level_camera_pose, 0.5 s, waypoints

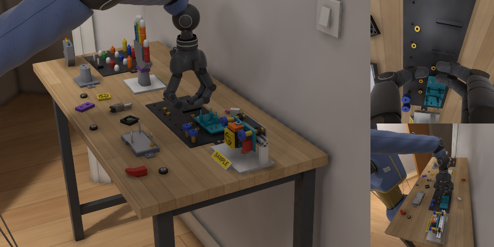R -22 719 1651, 0 100 0, 87 1 50, 14, tips 0 -19 158, 15 17 160, -15 17 160. Base. Camera 759, -2 42 91, 100 5 0
R494680663500600500587501550014t500500500i500500500m500500500 B500500500

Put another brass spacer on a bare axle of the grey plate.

R495682664500600500587500550013t500499500m500499500 B500501500
